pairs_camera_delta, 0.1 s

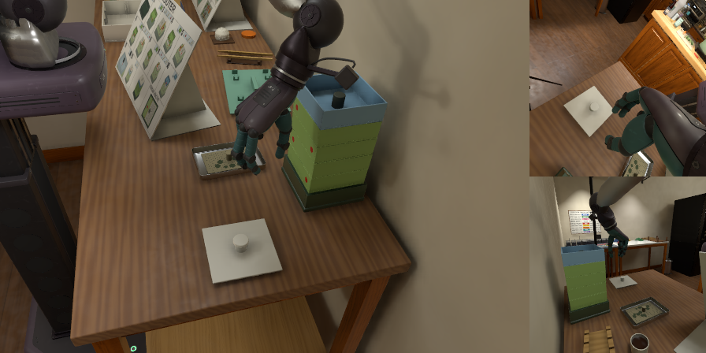R 3 -31 695, 3 72 70, -83 41 -38, 41, tips 15 19 124, 24 74 125, 6 75 125, -10 40 66, -21 39 59. Base. Camera 625, 6 -74 -67

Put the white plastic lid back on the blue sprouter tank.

position x=-26 y=+70 z=+20 rotation rx=-1.0 ry=-6.3 rz=-2.1 thumb thumb_x=+0 thumb_y=+0 thumb_z=+0 middle middle_x=+0 middle_y=+0 middle_z=+0 ring ring_x=+0 ring_y=+0 ring_z=+0 little little_x=+0 little_y=+0 little_z=+0
